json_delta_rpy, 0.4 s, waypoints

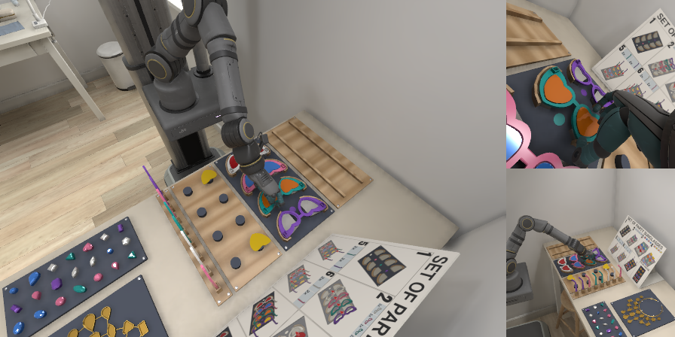R 582 64 841, 0 0 -100, 99 13 0, 32, tips 13 9 92, 13 70 92, 5 37 56. Base. Camera 830 -128 1434, -50 29 -82, 52 85 -2

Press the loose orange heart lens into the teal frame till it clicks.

{"arm": {"position": {"x": -32.8, "y": -4.6, "z": 23.0}, "rotation": {"roll": -1.4, "pitch": 8.5, "yaw": -2.5}, "grip": 0.56, "thumb": {"thumb_x": 0.2, "thumb_y": -9.6, "thumb_z": 10.3}, "index": {"index_x": -1.0, "index_y": 9.0, "index_z": 10.0}, "middle": {"middle_x": 0.0, "middle_y": -0.8, "middle_z": 5.9}}, "base": {"forward": -0.1, "left": 0.2, "turn_left": 0.0}}
